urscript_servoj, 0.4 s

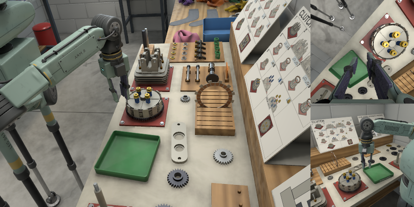R joints 73 115 -59 123 128 -100 106, 546 -5 162, -1 -1 -100, 71 70 -1, 25. Torso joints 594. Base. Camera 832 -716 691, -18 77 -61, 98 16 -9
servoj([1.2669, 2.0008, -1.0342, 2.1509, 2.2301, -1.7402, 1.8508])
rq_move(202)
set_torso([0.594])
set_base([0.000, 0.000, 0.0000])

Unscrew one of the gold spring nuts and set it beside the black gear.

servoj([0.9821, 1.9998, -1.1113, 2.0616, 2.1695, -1.7294, 2.1817])
set_torso([0.596])
set_base([0.000, 0.000, 0.0001])
